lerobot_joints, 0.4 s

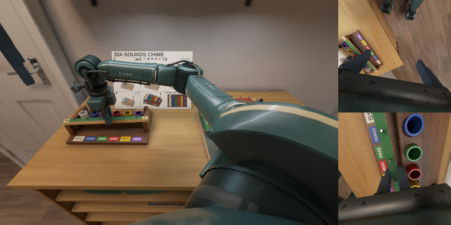R joints 86 37 -80 83 -94 97 0, 532 -203 91, 0 0 -100, 71 -70 0, 17. L joints 144 11 -102 83 -38 97 -111, 352 -2 369, 0 0 -100, 0 100 0, 110. Torso joints 342. Base. Head -48 38. Camera 86 -64 442, 52 -59 -62, -75 -67 0
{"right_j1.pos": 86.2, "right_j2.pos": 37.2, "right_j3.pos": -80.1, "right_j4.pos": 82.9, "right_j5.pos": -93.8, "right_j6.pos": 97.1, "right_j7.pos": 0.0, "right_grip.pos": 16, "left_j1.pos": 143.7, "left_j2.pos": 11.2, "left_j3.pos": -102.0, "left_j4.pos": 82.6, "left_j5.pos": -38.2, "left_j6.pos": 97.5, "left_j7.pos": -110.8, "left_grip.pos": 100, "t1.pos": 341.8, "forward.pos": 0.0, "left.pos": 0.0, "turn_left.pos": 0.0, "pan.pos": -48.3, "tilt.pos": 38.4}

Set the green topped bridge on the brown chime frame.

{"right_j1.pos": 86.2, "right_j2.pos": 37.2, "right_j3.pos": -80.1, "right_j4.pos": 83.0, "right_j5.pos": -93.7, "right_j6.pos": 97.1, "right_j7.pos": 0.0, "right_grip.pos": 29, "left_j1.pos": 143.7, "left_j2.pos": 11.2, "left_j3.pos": -102.0, "left_j4.pos": 82.6, "left_j5.pos": -38.1, "left_j6.pos": 97.5, "left_j7.pos": -110.8, "left_grip.pos": 100, "t1.pos": 341.7, "forward.pos": 0.0, "left.pos": 0.0, "turn_left.pos": 0.0, "pan.pos": -48.2, "tilt.pos": 38.3}
